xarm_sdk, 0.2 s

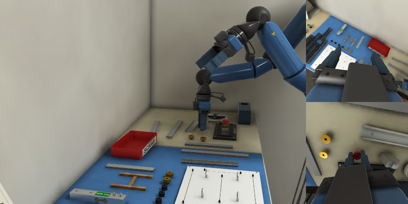R 560 -23 35, 1 0 -100, 37 -93 0, 24. L 479 409 362, 68 33 -66, 43 -90 0, 94. Base. Camera 268 1574 497, 31 -93 -21, -95 -31 0
right.set_servo_cartesian([560.5, -23.1, 35.2, 179.7, -0.4, 21.8])
right.set_gripper_position(219)
left.set_servo_cartesian([479.2, 408.6, 361.7, -179.9, -48.8, 25.7])
left.set_gripper_position(850)
base.move(0.0, 0.0, 0.0)

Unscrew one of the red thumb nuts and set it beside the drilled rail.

right.set_servo_cartesian([560.6, -23.0, 27.4, 179.7, -0.4, 21.8])
right.set_gripper_position(2)
left.set_servo_cartesian([479.3, 408.5, 361.7, -179.9, -48.8, 25.7])
